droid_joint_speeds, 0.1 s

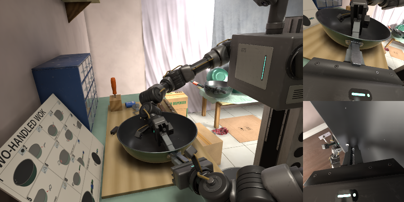R joints 68 -3 -76 54 -42 29 -36, 553 216 75, -19 93 -32, -11 -34 -93, 8. L joints 76 60 -109 92 4 43 -115, 547 248 66, 19 -95 -24, -98 -20 0, 7. Torso joints 596. Base. Camera 695 733 475, -14 -92 -36, -98 17 -5

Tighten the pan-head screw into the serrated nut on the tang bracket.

[0.02, 0.00, -0.01, 0.01, -0.01, -0.02, 0.00, 1.00, 0.00, 0.00, 0.00, 0.00, 0.00, 0.00, 0.00, 1.00, 0.000, 0.000, 0.000, 0.00]
